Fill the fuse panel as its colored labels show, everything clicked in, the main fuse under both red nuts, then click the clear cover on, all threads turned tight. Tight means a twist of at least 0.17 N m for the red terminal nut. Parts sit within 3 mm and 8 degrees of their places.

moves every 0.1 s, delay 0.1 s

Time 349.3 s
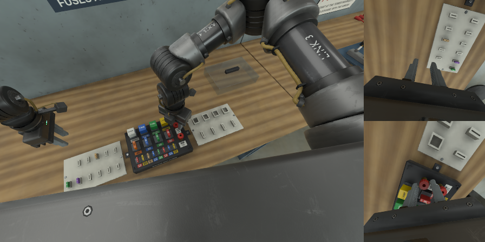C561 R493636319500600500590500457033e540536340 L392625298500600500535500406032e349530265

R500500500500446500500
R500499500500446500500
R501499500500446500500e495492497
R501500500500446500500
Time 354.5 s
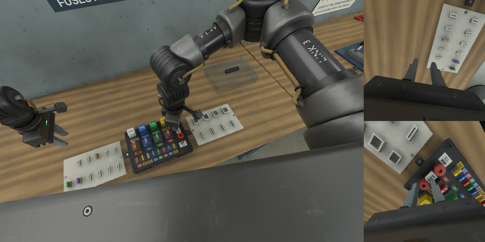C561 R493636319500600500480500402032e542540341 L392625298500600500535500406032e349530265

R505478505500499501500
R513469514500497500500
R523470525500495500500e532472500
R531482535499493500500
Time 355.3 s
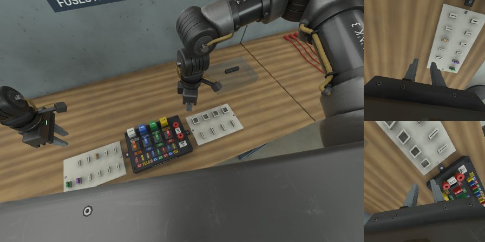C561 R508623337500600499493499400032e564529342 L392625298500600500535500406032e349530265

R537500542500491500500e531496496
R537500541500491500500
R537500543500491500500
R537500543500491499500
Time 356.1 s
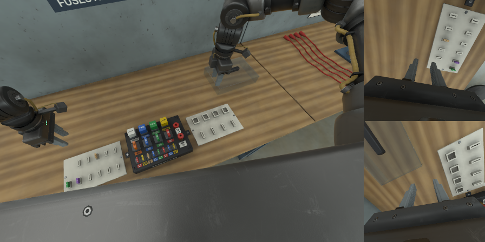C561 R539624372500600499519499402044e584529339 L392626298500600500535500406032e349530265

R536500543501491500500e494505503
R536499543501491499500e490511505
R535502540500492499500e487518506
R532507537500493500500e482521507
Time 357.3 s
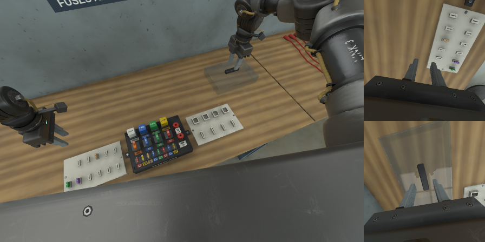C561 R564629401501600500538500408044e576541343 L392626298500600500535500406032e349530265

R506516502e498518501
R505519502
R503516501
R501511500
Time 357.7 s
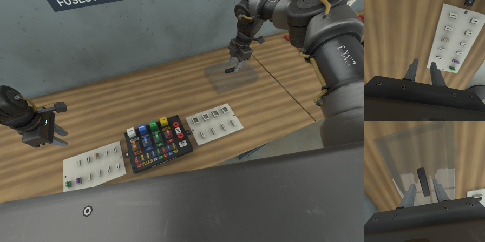C561 R565634402500600500538500408044e575545343 L392625298500600500535500406032e349530265

R500507499
R500503500
R500501500
R500501500
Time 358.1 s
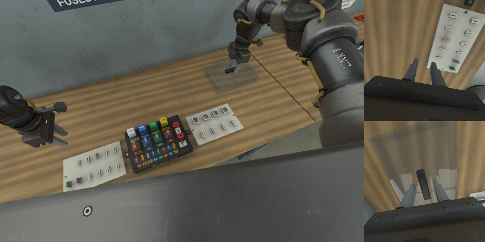C561 R566637402501600500538500408044e575548343 L392625298500600500535500406032e349530265

R500500500500501500460
R500500500500501500460
R500500499500500500460
R500500499
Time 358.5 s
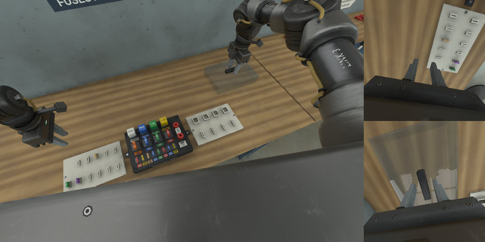C561 R565637402501600500537500407035e575548343 L392625298500600500535500406032e349530265

R500499500500500500472
hold
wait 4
R499491499
R497482496
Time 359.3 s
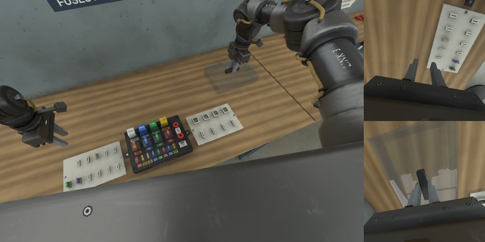C561 R565637402501600500538500407017e575548343 L392625298500600500535500406032e349530265

R486475485
R475473472
R466477463
R462484459
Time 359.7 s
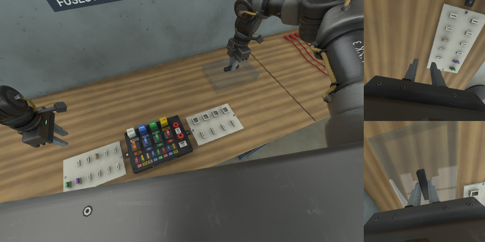C562 R560629396501600500538500407017e581540341 L392625298500600500535500406032e349530265

R459490457e509487496
R459491457e499483498
R460491457e494484499
R459491456e491488500
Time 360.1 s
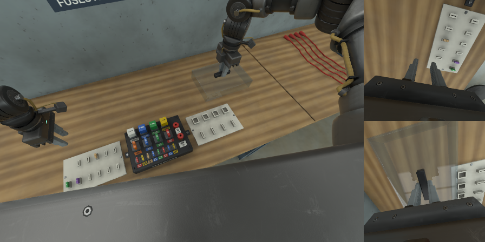C562 R544624379501600501537500407017e586534340 L392625298500600500535500406032e349530265

R460491457e485488501
R459491457e479484501
R459491457e475487502
R459491456e473490502
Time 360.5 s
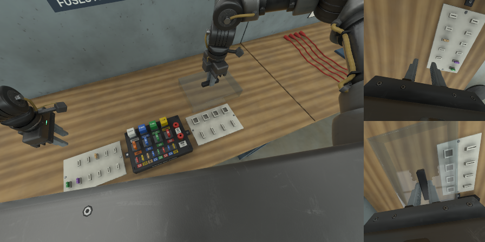C561 R528621362501600501537500407017e580529340 L392625298500600500535500406032e349530265

R460490457e470493502
R460491457e466493501
R459491457e462492500
R460491458e457484495
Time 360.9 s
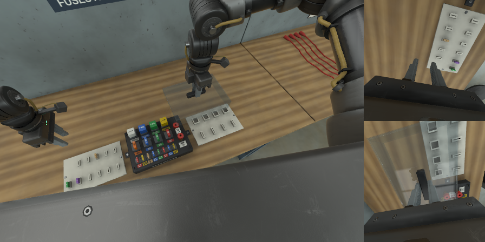C561 R511617344501600500537500407017e567525341 L392625298500600500535500406032e349530265

R460491457e455482492
R460491456e455486491
R460490457e455492490
R461491458e454494488
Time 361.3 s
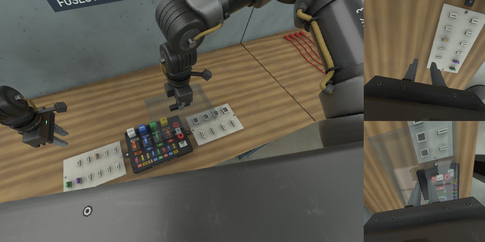C561 R495614326501600500537500407017e549519338 L392625298500600500535500406032e349530265

R461495458e453497486
R462501459e453502485
R471517469e461515490
R483532481e472526496
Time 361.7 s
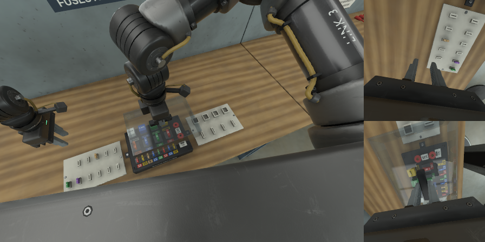C561 R479612309501600500537500407017e529518332 L392625298500600500535500406032e349530265

R493532493e485526501
R499522499e494517502
R501510501500500501500e499507501
hold
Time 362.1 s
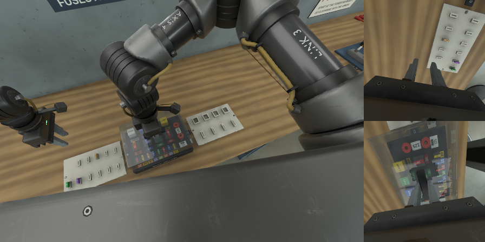C562 R474624304501600500538500407017e521528331 L392626298500600500535500406032e349530265

R500499499
hold
hold
hold
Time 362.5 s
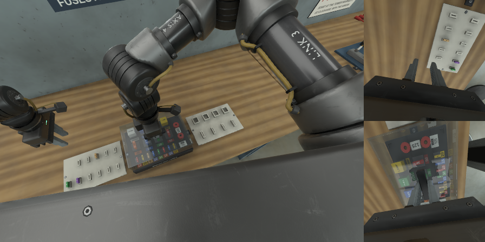C561 R474625304500600500538500407017e521528332 L392625298500600500535500406032e349530265

hold
hold
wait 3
R500502500
R500504501
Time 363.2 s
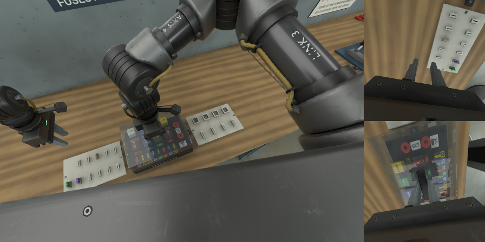C561 R474625304500600500538500407017e521528332 L392625298500600500535500406032e349530265

R500505500
R500505500
R500505500
R500504500
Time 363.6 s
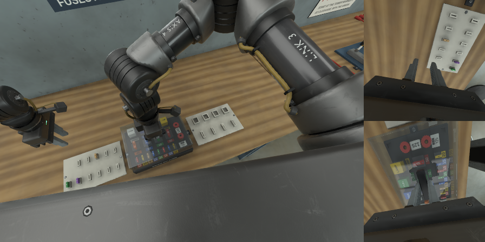C561 R474627304500600500538500407017e520530332 L392625298500600500535500406032e349530265

R500506499
R501509500
R501510500
R500513500
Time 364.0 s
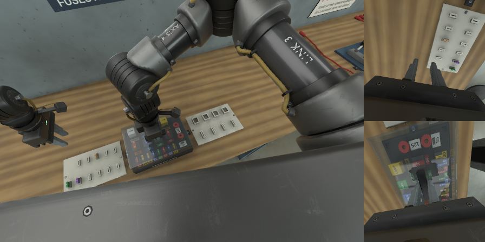C561 R474629304500600500538500407017e520532332 L392625298500600500535500406032e349530265

R500514500
hold
hold
R500507500
R500501500
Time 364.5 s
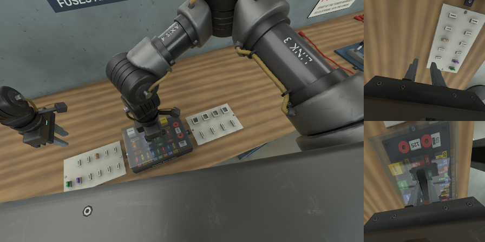C561 R473629305500600500538500407017e519532333 L392625298500600500535500406032e349530266

R500499500
R500498500
hold
hold
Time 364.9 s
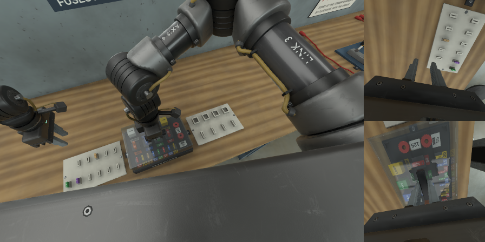C561 R474629304500600500538500407017e520532332 L392625298500600500535500406032e349530265

hold
R500498500500500500523
hold
hold
hold
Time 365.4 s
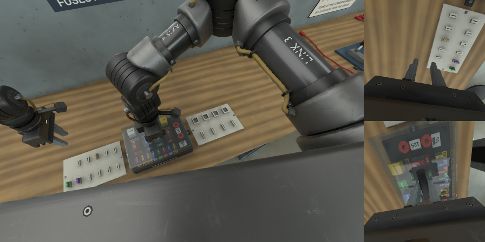C561 R474629304500600500538500407027e520532332 L392625298500600500535500406032e349530265

hold
hold
R500499500
R500492500
R501482500
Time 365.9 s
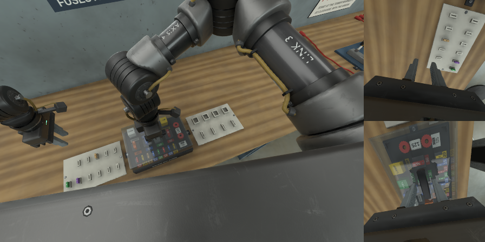C561 R474628304500600500538500407040e520531332 L392625298500600500535500406032e349530265

R506467501
R513458504e521465500
R526460510e533466503
R538470515e543474507
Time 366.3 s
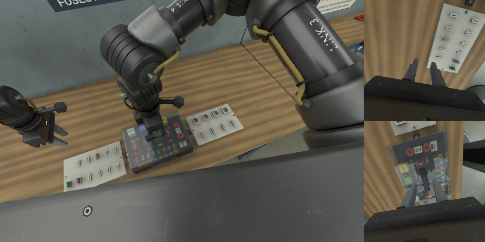C561 R477614305500600500538500407040e525522332 L392625298500600500535500406032e349530265

R546479518
R547486519
R537491515
R525494509
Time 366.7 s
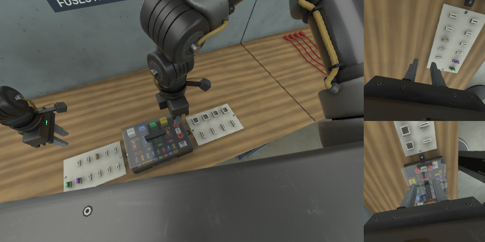C561 R495606313500600500538500407040e544514335 L392625298500600500535500406032e349530265

R511497504
hold
hold
hold
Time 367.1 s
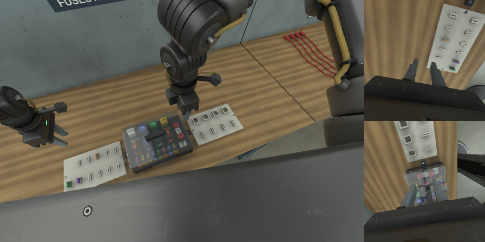C561 R500605314500600500538500407040e552513336 L392625298500600500535500406032e349530265

R501500500
hold
hold
hold
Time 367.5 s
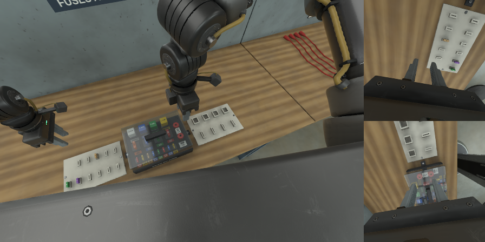C561 R500605314500600500538500407040e552513336 L392625298500600500535500406032e349530265

hold
hold
hold
hold
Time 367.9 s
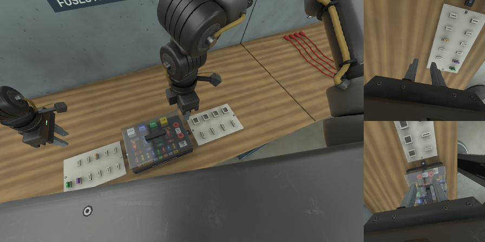C561 R500605314500600500538500407040e552513336 L392625298500600500535500406032e349530265

hold
hold
hold
hold
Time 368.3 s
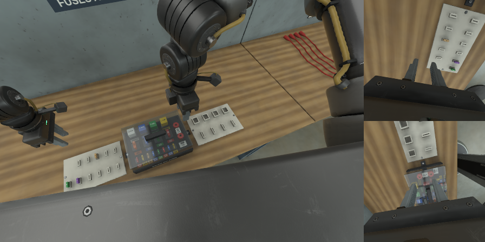C561 R500605314500600500538500407040e552513336 L392625298500600500535500406032e349530265

done
